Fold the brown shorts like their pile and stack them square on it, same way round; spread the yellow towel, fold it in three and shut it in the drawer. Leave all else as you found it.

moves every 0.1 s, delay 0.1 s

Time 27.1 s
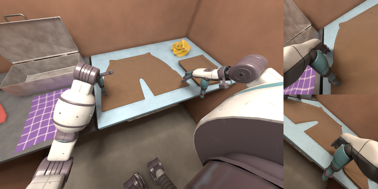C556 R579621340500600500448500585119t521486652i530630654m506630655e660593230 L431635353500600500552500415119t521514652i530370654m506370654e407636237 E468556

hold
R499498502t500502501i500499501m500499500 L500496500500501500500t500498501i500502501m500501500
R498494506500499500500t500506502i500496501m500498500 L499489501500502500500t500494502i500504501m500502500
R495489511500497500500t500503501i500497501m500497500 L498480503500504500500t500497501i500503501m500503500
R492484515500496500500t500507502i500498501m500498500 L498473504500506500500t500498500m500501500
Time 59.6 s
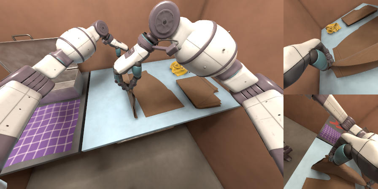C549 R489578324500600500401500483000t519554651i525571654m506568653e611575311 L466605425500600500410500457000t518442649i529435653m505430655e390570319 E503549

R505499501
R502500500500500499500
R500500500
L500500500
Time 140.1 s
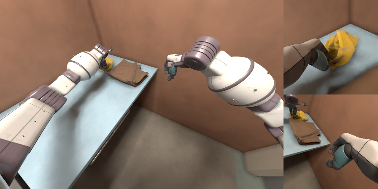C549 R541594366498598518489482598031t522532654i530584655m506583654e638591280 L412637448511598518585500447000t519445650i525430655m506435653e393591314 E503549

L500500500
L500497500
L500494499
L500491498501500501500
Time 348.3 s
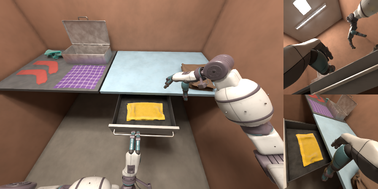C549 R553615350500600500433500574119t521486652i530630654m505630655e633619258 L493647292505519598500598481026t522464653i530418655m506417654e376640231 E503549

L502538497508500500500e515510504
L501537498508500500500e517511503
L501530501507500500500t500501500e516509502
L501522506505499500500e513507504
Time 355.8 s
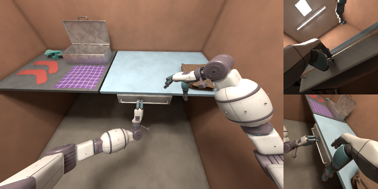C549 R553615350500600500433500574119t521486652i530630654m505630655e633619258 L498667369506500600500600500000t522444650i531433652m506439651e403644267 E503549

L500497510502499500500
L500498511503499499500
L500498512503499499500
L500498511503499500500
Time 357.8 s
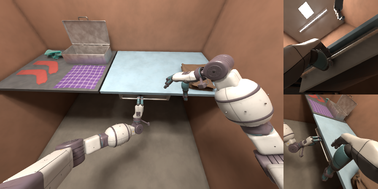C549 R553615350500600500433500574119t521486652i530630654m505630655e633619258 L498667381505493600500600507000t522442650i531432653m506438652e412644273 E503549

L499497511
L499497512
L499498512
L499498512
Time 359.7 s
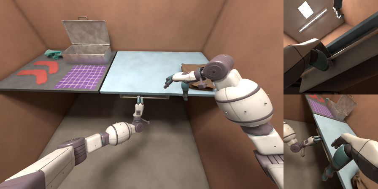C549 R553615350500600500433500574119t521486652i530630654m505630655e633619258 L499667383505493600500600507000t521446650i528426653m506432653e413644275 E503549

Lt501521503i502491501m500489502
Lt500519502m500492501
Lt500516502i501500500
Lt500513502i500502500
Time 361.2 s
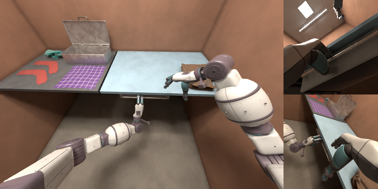C549 R553615350500600500433500574119t521486652i530630654m505630655e633619258 L498667382505494600500600506032t521471654i530419654m505419654e412644274 E503549

L499499490t500496499
L499499490499500500500t500495499
L500500490499500500500t500495499
L500500490499500500500
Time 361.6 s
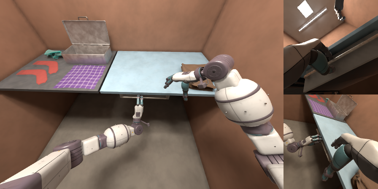C549 R553615350500600500433500574119t521486652i530630654m505630655e633619258 L498667378505496600500600504029t521468654i530419654m505419654e409644272 E503549

L500500490499500500500
L499499491499500500500
L499500491499500500500t500501500i500498500m500499500
L499500492499500500500
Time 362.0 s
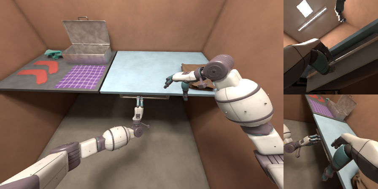C549 R553615350500600500433500574119t521486652i530630654m505630655e633619258 L498667374505497600500600503027t521465653i530419654m505419654e407644269 E503549

L499500492499500500500t500503500i500497500m500497500
L499499491498500500500t500504500i500497500m500496500
L499499488497500500500t500502500i500498500m500498500
L498498485497500500500t501505500i500496500m500496500
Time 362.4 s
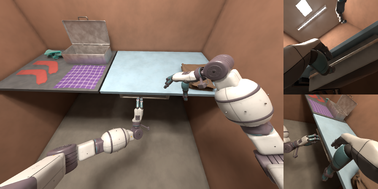C549 R553615350500600500433500574119t521486652i530630654m505630655e633619258 L498667370505500600500600500033t521469653i530415654m505415654e404645267 E503549

L497498483497500501500t501502500i500498500m500498500
L497498483497500500500t500505500i500495500m500495500
L497498483497500500500t500501500i500499500m500499500
L497498484496500500500t500504500i500496500m500496500e488497492
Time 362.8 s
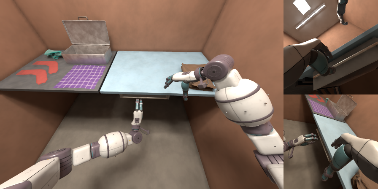C549 R553615350500600500433500574119t521486652i530630654m505630655e634619258 L496666363505505600500600495041t521472653i530411654m505411654e400645262 E503549

L496498484496500500500t500502500i500499500m500499500e487497492
L496497484496500500500t500505500i500495500m500495500e487497491
L496497483496500501500t500502500i500499500m500499500
L496495484495500500500t500504500i500496500m500496500
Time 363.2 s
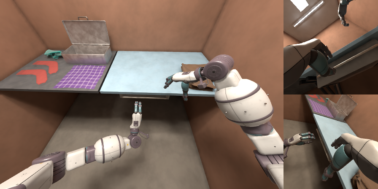C549 R553615350500600500433500574119t521486652i530630654m505630655e633619258 L495666356505511599499599489048t521476653i530408655m505408654e394644258 E503549

L495496484495500500500t500502500i500499500m500499500
L494495485496500500500t500505500i500495500m500495500
L494495485496500500500t500502500i500499500m500498500
L493495485495500500500t500504500i500496500m500496500
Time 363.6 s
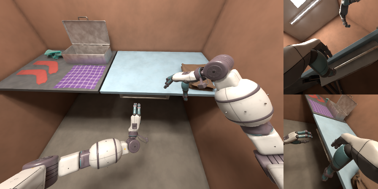C549 R553615350500600500433500574119t521486652i530630654m505630655e633619258 L492664350505518598499598482055t521480653i530405655m505404654e389642254 E503549

L494494485495500500500t500501500i500499500m501499500
L493493485495500501500t500505500i500495500m501496500
L493494485496500501500t500502500i500498500m500499500
L493494487496500500500t501505500i500495500m500496500e487493495
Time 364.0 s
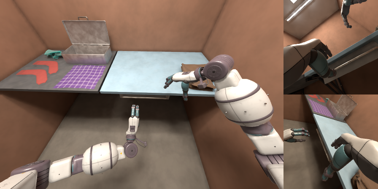C549 R553615350500600500433500574119t521486652i530630654m505630655e633619258 L490662343504526596498597474062t521483653i530401655m506401654e383640249 E503549

L495495490497500500500t501501500i500499500m500498500
L496496493498500500500t500504500i500496500m500495500
L497498495498500500500t500507500i500494500m500493500
Lt500510500i500490500m500490500
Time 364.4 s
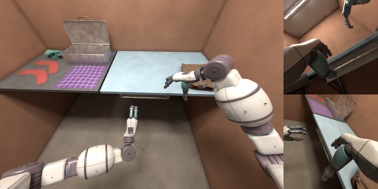C549 R553615350500600500433500574119t521486652i530630654m505630655e633619258 L488660339505530595498595470069t521486653i530398655m506397654e378638247 E503549

Lt500511500i500489500m500489500
L500500500t500511500i500489500m500489500
Lt500511500i500489500m500489500
Lt500511500i500489500m500489500
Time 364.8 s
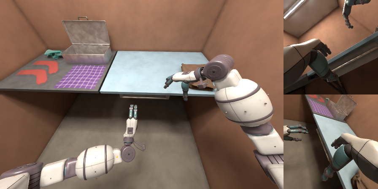C549 R553615350500600500433500574119t521486652i530630654m505630655e633619258 L487660339505531595498595469096t521500653i530384655m506384655e378638246 E503549

Lt500511499i500490500m500489500
Lt500508498i500493499m500491500
Li500496499
hold
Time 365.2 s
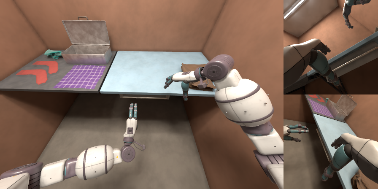C549 R553615350500600500433500574119t521486652i530630654m505630655e633619258 L487660339505531595498595469119t521513652i530371654m506371655e378638246 E503549

hold
hold
hold
hold
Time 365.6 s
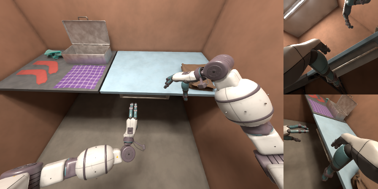C549 R553615350500600500433500574119t521486652i530630654m505630655e633619258 L487660339505531595498595469119t521514652i530370654m506370655e378638246 E503549

hold
hold
hold
hold
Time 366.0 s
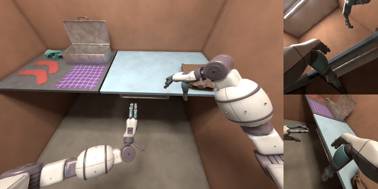C549 R553615350500600500433500574119t521486652i530630654m505630655e633619258 L487660339505531595498595469119t521514652i530370654m506370655e378638246 E503549

done
